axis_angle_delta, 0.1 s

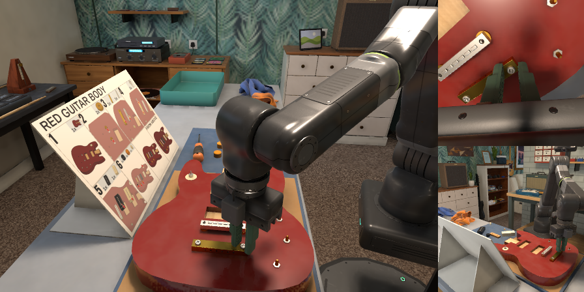R 411 463 82, 0 0 -100, -96 27 0, 18. Camera 307 824 471, 34 -82 -47, -92 -39 0

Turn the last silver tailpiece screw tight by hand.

position: 0.0 0.0 0.0; rotation: 0.00 0.00 1.00 23.5
